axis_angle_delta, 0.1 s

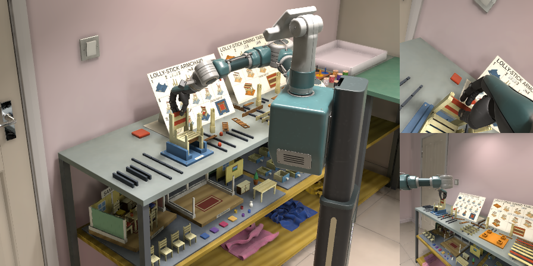R 558 -235 169, 11 -4 -99, 93 -35 11, 13, tips 15 33 124, 24 61 125, 6 61 125, -10 41 65, -22 40 58. Base. Camera -282 1581 1037, 35 -83 -43, -92 -39 1

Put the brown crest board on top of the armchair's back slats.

position: 0.0 0.1 0.2; gripper: 1.4; thumb: 0.0 0.0 0.0; index: 0.0 0.0 0.0; middle: 0.0 0.0 0.0; ring: 0.0 0.0 0.0; little: 0.0 0.0 0.0
base: 0.0 0.0 0.0
